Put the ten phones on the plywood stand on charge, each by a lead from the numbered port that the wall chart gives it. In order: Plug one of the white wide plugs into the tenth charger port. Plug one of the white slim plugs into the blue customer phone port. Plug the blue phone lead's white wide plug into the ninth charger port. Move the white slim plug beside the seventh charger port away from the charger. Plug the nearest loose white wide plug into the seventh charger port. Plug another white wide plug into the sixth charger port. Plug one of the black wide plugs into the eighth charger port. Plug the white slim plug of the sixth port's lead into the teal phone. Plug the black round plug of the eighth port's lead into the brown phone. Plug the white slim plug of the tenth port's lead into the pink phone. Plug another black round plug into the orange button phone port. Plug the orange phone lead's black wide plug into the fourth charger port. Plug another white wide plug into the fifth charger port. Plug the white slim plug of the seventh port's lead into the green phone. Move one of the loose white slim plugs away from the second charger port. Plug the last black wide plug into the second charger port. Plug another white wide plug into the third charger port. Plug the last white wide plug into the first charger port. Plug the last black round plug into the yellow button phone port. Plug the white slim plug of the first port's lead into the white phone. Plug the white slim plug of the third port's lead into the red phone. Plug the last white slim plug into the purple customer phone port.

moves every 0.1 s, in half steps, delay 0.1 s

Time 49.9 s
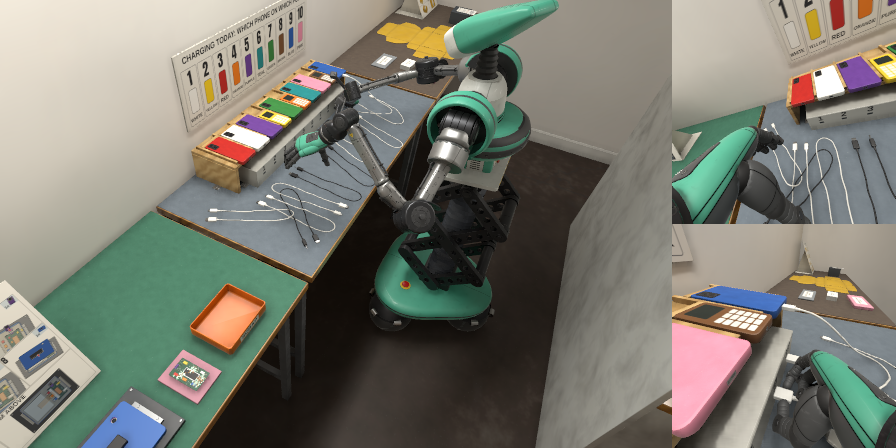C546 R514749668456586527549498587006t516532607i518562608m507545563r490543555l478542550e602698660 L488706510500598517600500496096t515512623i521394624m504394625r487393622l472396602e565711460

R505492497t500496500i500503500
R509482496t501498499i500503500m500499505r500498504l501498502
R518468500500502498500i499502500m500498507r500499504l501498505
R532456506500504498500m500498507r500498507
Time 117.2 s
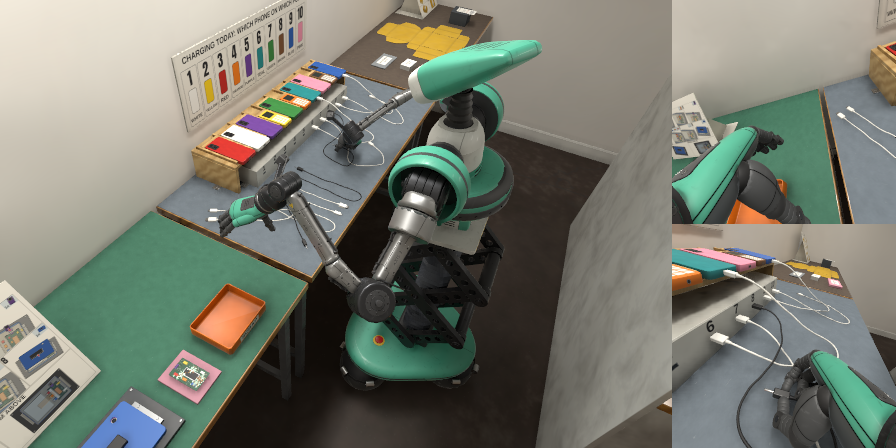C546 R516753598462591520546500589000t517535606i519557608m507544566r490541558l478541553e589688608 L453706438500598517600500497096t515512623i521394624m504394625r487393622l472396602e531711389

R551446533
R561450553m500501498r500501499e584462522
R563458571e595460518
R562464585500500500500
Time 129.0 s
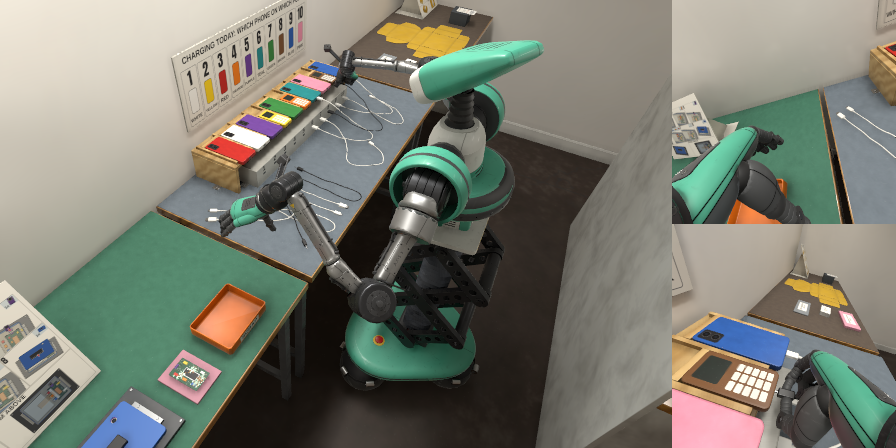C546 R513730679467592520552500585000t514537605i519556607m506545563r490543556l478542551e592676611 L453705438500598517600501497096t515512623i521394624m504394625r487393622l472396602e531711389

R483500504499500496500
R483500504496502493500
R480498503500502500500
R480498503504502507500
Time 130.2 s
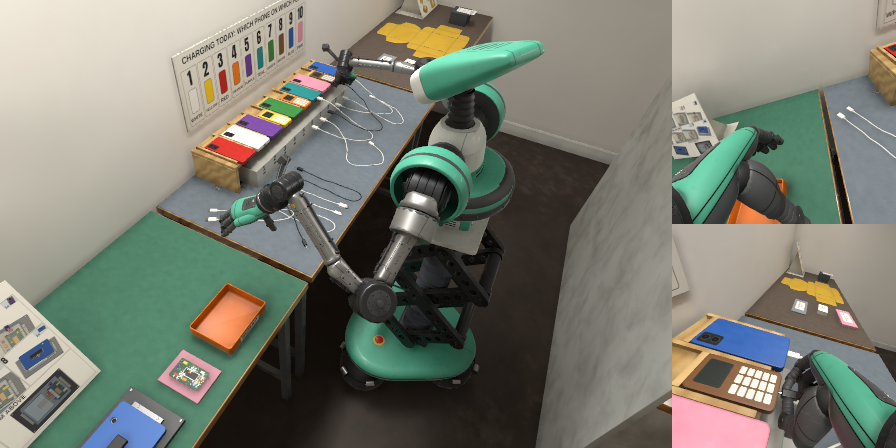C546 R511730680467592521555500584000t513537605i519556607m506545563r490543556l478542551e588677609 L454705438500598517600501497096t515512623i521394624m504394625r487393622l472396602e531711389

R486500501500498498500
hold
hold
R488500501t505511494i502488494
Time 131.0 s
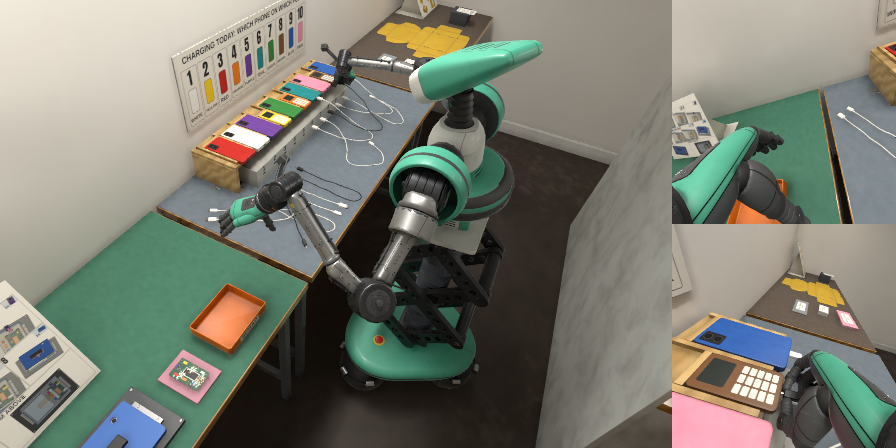C546 R511730680468592521555500584000t513536605i519557607m506545563r490543556l478542551e588677609 L453705438500598517600501497096t515512623i521394624m504394625r487393622l472396602e531711389

R501500498500498500500t500497500i500502499
R505500497500492502500t501494501i499506500m500500502r500499501l500499501
R509498496500490502500t503494501i499507500m500499506r500497503l500500503
R513498495500490502500t503497501i499504501r500498506l501498505
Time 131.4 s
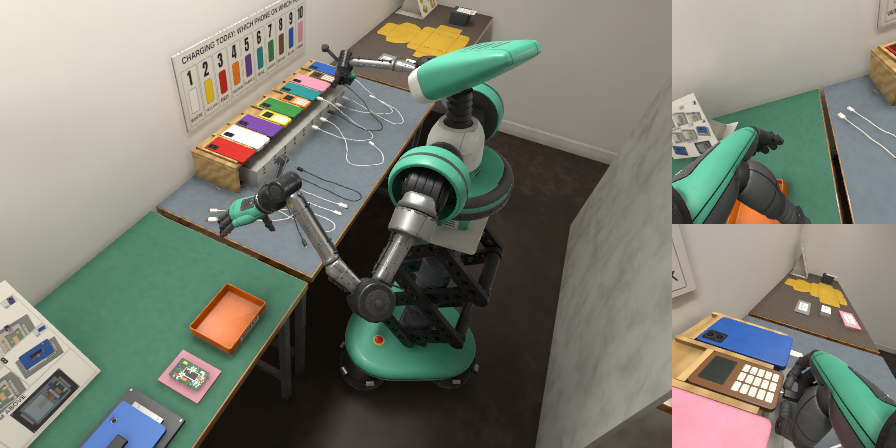C546 R512730679467592520552500586007t513531605i518562607m506545564r490542557l478541552e590676610 L453706438500598517600500497096t515512623i521394624m504394625r487393622l472396602e531711389

R513498495500488502500t503500501m500500506l500499503
R509500496500490502500m500500506r500500503l501498503
R505500497500494502500t502500500r500500502l501499503
Rt501500500r500500502
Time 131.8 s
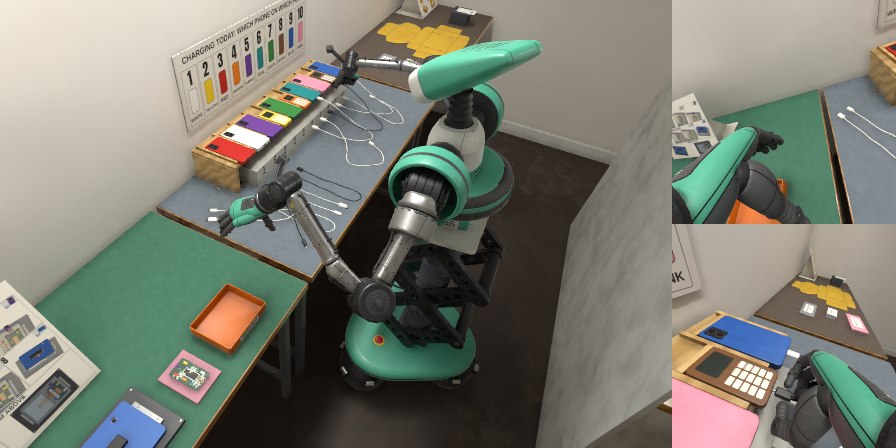C546 R514730678464591518546500589009t516530607i518565608m506544572r490540562l478539556e597676612 L453705438500598517600501497096t515512623i521394624m504394625r487393622l472396602e531711389

R502500500m500500501r500500502l500500502
Rr500500502
Rr500500502l500500501
Rt500503500i500497500
Rt500505500i500495500
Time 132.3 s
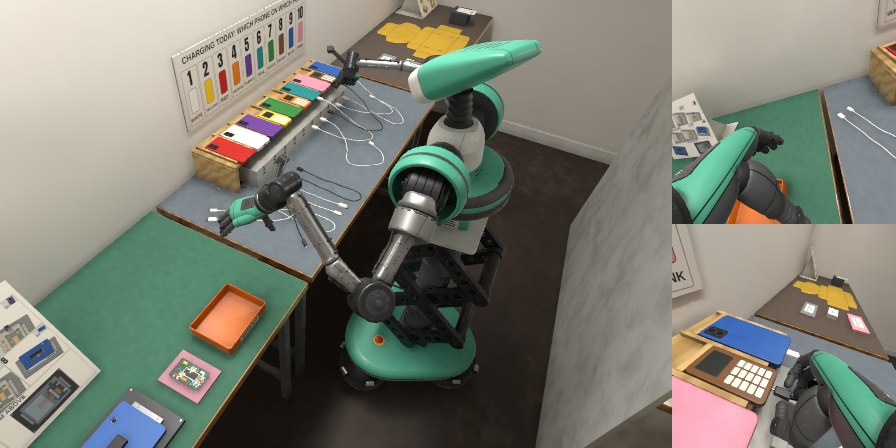C546 R514730678464591518545500589009t517529607i518565608m506543574r490540565l479539559e598676612 L453706438500598517600500497096t515512623i521394624m504394625r487393622l472396602e531711389

hold
Ri500495500
Ri500495500
Rt500502500i500495500
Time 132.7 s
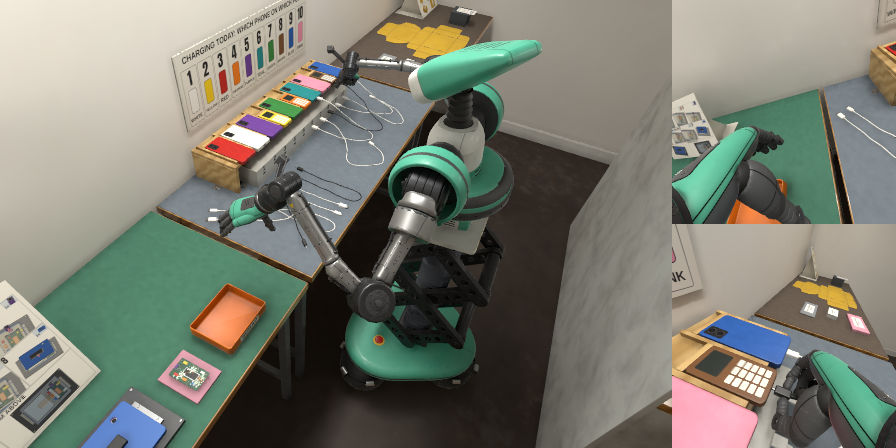C546 R514730678464591518545500589002t517534607i518559608m506543574r490540566l479539559e598676612 L453706438500598517600500497096t515512623i521394624m504394625r487393622l472396602e531711389

Rt501500498i501497498
Rt501508495i502492495m500500498r500501498l500500498
Rt502514491i503487491m500500497r500500497l501500497
Rt502516491i503486491m500500497
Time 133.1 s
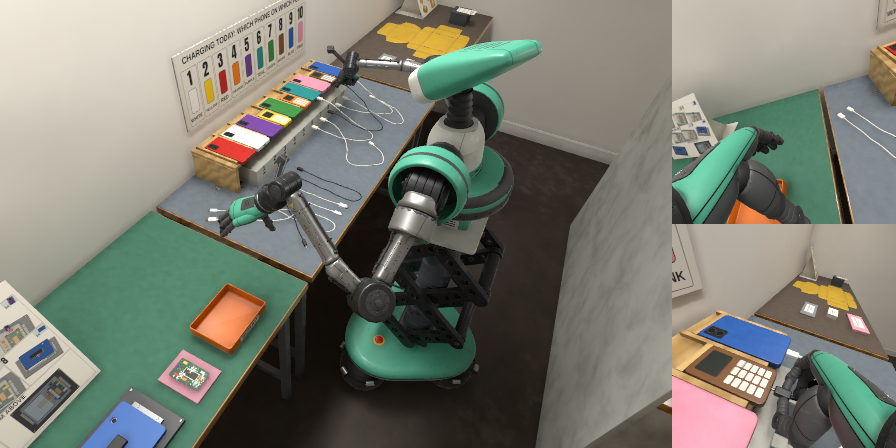C546 R514730678464591518545500589000t518535605i519556607m506544573r490541565l479539558e598676612 L453706438500598517600501497096t515512623i521394624m504394625r487393622l472396602e531711389

Rt502516492i503485491m500500497r500500497l501501497
Rt502516492m500500497r500500497
Rm500500497l500500498
Rt502516491m500500497r500500497l500500498
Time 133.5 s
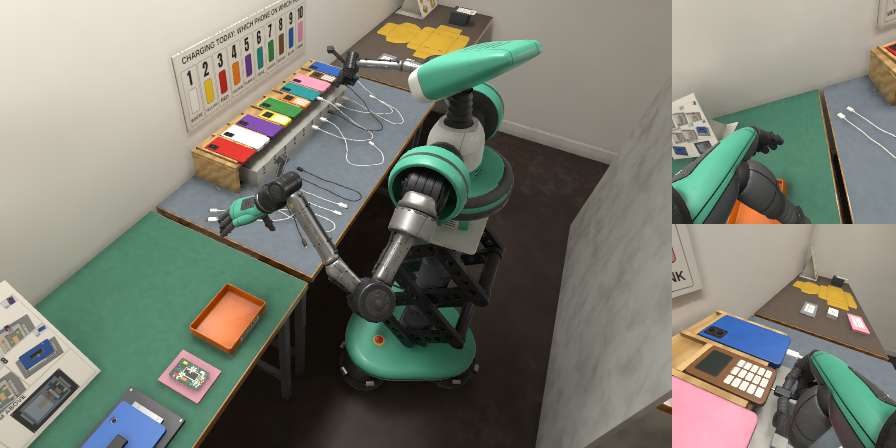C546 R514730678464591518545500589000t518536606i519556607m506544568r491540561l479540555e598676612 L453705438500598517600501497096t515512623i521394624m504394625r487393622l472396602e531711389

hold
Rm500500497r499501497l500501498
hold
R499498502
R497498503m500501498r500501499l500501499
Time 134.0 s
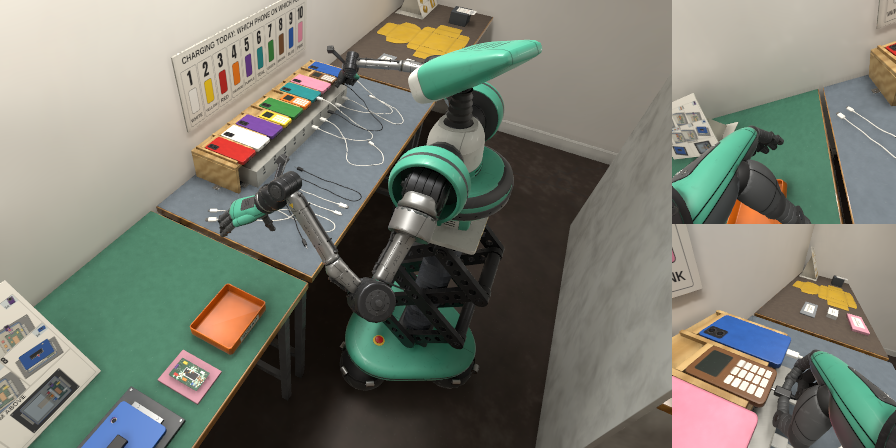C546 R514730678464591518545500589000t518536605i519556607m507544564r490541557l479541552e598676612 L453705438500598517600501497096t515512623i521394624m504394625r487393622l472396602e531711389

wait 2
Rr500501499
hold
R496500501
R494500501499502496500
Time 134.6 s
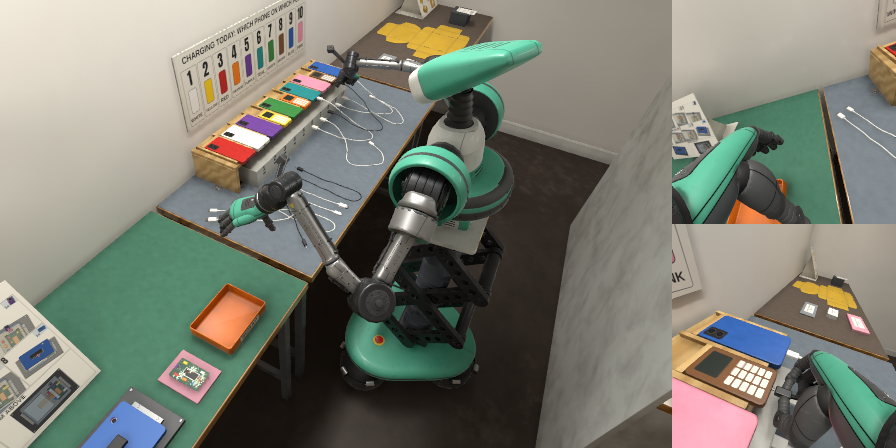C546 R514730679464591518545500589000t517536605i519556607m507545563r490542556l478541551e597676612 L453705438500598517600501497096t515512623i521394624m504394625r487393622l472396602e531711389

R492498500499506494500
R492498500500510502500
R490500500504508509500
R490500502500504502500
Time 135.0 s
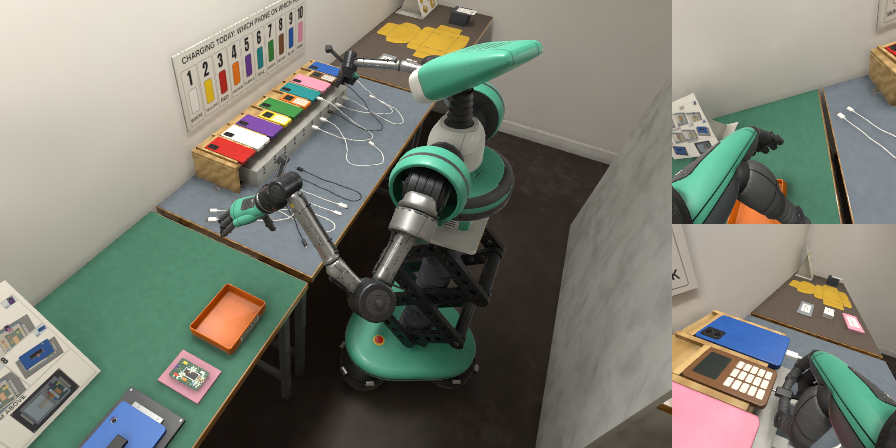C546 R514730679466592520549500587000t516536605i519556607m507545563r490542556l478541551e595676611 L453705438500598517600501497096t515512623i521394624m504394625r487393622l472396602e531711389

R488498503496502493500
R488498503500500498500
R486500501504500507500
R486500503
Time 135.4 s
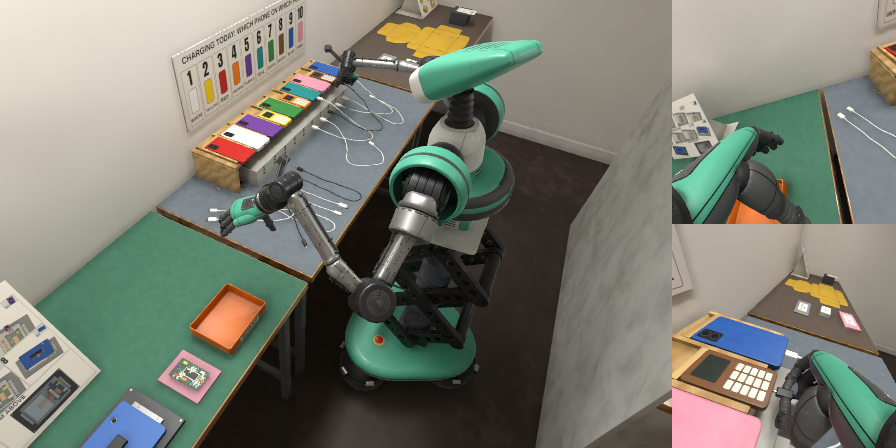C546 R514730679466592521551500586000t515536605i519556607m507545563r490542556l478541551e594676611 L453705438500598517600501497096t515512623i521394624m504394625r487393622l472396602e531711389

R484498504498498499500
hold
R483498504500498498500
hold
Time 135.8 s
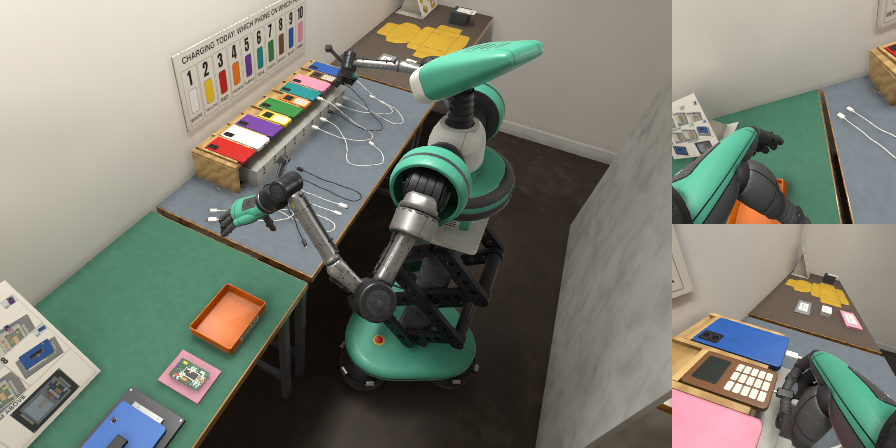C546 R513730679465591521551500586000t514536605i519556607m507545563r490542556l478541551e593676611 L453705438500598517600501497096t515512623i521394624m504394625r487393622l472396602e531711389

hold
hold
R483500504497502497500
R481500505496502493500
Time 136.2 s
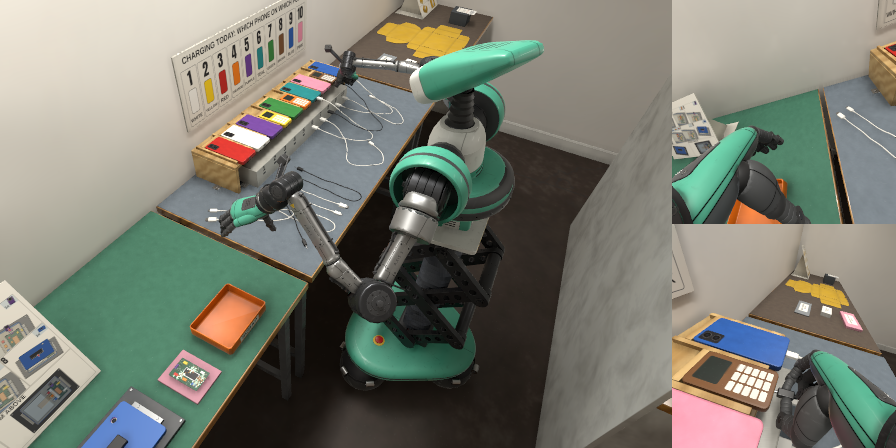C546 R513730679466592521552500586000t514536605i519556607m507545563r490542556l478541551e593676611 L453705438500598517600501497096t515512623i521394624m504394625r487393622l472396602e531711389

R480498503500502500500
R480500503504502507500
R481500505500502502500
R484500504496500493500
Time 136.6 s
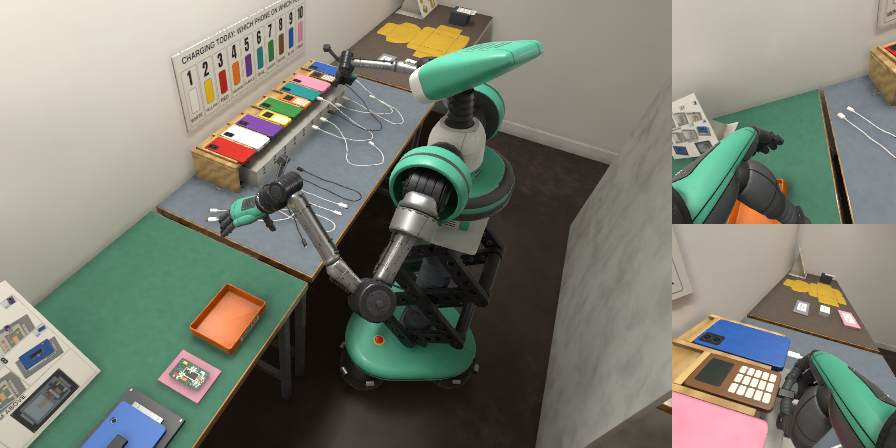C546 R512730680466591522554500584000t513537605i519556607m507545563r490542556l478541551e591677610 L453705438500598517600501497096t515512623i521394624m504394625r487393622l472396602e531711389

R483498504500500498500
R483500504504498507500
R483500504501498506500
R481500505498498499500
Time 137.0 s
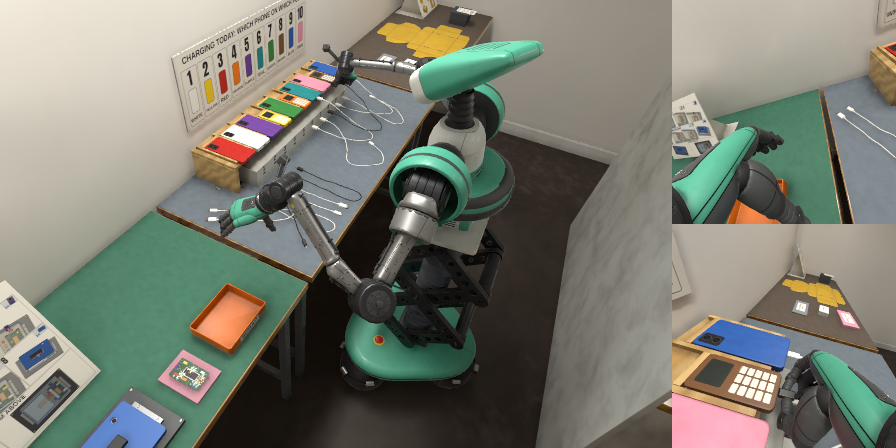C546 R512730680465591523554500584000t513537605i519556607m507545563r490542556l478541551e590677610 L453705438500598517600501497096t515512623i521394624m504394625r487393622l472396602e531711389

hold
hold
R483500504500498498500
hold
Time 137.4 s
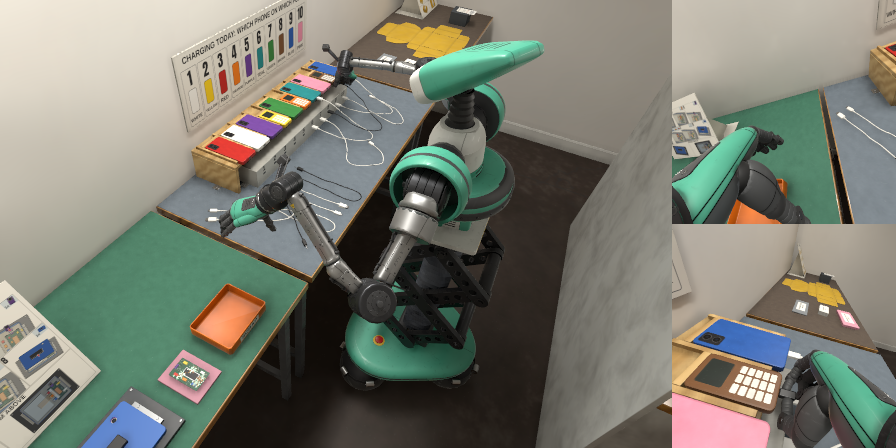C546 R512730680467592522554500584000t512537605i519556607m507545563r490542556l478541551e589677610 L453705438500598517600501497096t515512623i521394624m504394625r487393622l472396602e531711389

hold
R486500503t505512494i502488493
R492500502t502504498i501495498e498492500
R496500501500500500500t500499500i499500500
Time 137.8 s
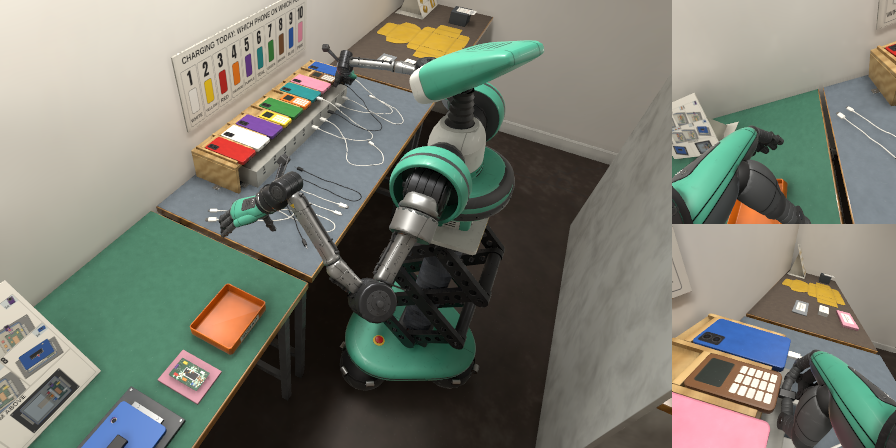C546 R512730680467592522554500584000t513537604i520556607m507545563r490542556l478541551e589677610 L453705438500598517600501497096t515512623i521394624m504394625r487393622l472396602e531711389

R500498498t500499500i498501500
Rt500498500i499501499
R500500500t500497500i500502499
R502494500t501494501i499507500m500500502r500499501l500499501
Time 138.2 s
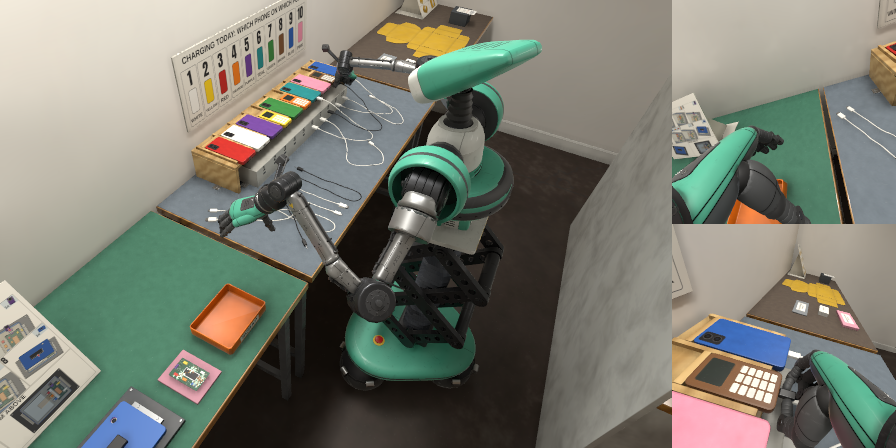C546 R512730680467592522554499584002t512534605i518558607m507545563r490542556l478541551e590676610 L453706438500598517600500497096t515512623i521394624m504394625r487393622l472396602e531711389

R506488499t503492502i499508500m500499506r500497503l500499504
R515480501t504496501r500499506l500499503
R526474504t504499501i500502501m500500506r500499505l501499506
R548474521500498502500i500500501m500500506
